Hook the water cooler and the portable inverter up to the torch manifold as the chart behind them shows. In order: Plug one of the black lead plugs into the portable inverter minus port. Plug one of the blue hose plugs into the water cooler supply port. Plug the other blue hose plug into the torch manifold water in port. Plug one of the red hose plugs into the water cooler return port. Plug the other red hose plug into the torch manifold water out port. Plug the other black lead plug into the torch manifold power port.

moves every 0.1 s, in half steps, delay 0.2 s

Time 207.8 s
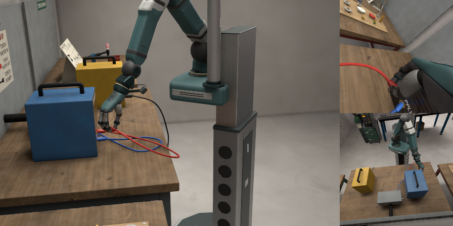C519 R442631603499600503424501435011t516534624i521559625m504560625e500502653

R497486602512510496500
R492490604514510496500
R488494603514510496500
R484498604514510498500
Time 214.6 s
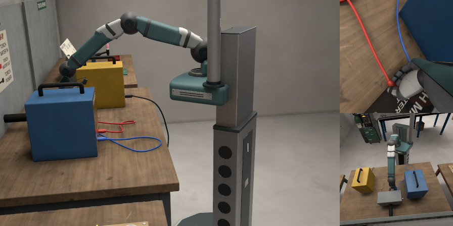C519 R372649692471575559504563422017t518531624i521563626m504563625e456542681

R515502504498512502500t499500500i500501500m500501500
R521502505497518505500t497503501i501493500m500494500
R521502505497518505500i501493500m500494500
R519502505496516503500t499503500i500493499m500499499
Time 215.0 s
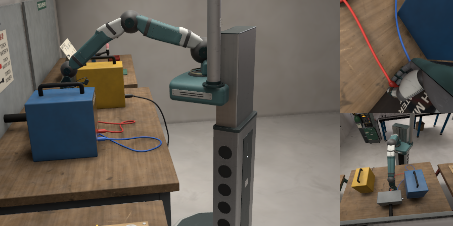C519 R375650693476576560495561421015t516531624i521560626m504562626e457540682

Rt500499500i500493500
R504500501i500494500
Ri500492499
R498500500t501508498i499492497m500497499
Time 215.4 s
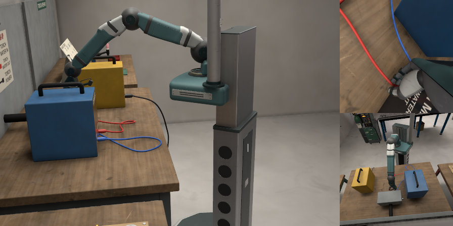C519 R377650693478577561490560421012t515532625i522555627m504563625e458538682

R496498501t502523492i498483492m501493497
R494494499t504535484i497477488m501489495
R491494497t505539481i496475486m501489495
R490494498500500502500t505540480m500489496
